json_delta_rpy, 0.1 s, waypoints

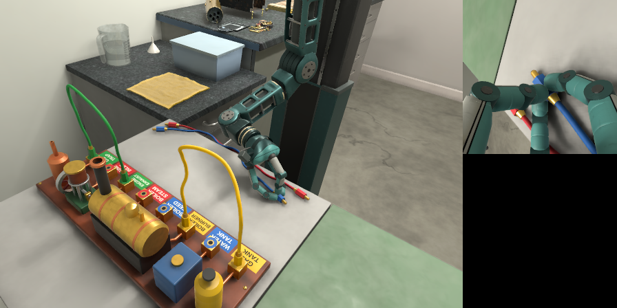R 284 178 20, 14 75 -65, -11 -64 -76, 3, tips 0 2 141, 12 7 151, -12 7 150. Base. Camera 806 468 581, -59 -53 -61, -69 72 5

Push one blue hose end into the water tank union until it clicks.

{"arm": {"position": {"x": 0.0, "y": 0.0, "z": 3.5}, "rotation": {"roll": -0.1, "pitch": 0.3, "yaw": -0.2}, "grip": 0.13, "thumb": {"thumb_x": 0.0, "thumb_y": 2.9, "thumb_z": -1.5}, "index": {"index_x": -31.7, "index_y": -18.7, "index_z": -28.4}, "middle": {"middle_x": 31.6, "middle_y": -18.6, "middle_z": -28.3}}}
